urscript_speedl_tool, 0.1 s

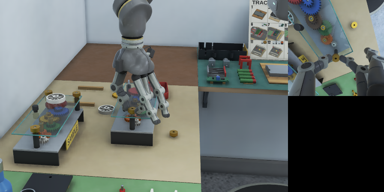R -30 484 1124, 0 100 0, 80 0 -60, 20, tips 0 -23 175, 30 94 177, 0 20 178, -30 105 172. Base. Camera 603, 0 37 93, 100 -1 0

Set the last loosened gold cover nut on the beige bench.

speedl(in_tool([0.004, 0.000, -0.006, 0.00, 0.00, -0.06]), a=5)
rq_move(246)
set_thumb([0.000, 0.000, 0.000])
set_index([0.000, 0.000, 0.000])
set_middle([0.000, 0.000, 0.000])
set_ring([0.000, 0.000, 0.000])
set_base([0.000, 0.000, 0.00])
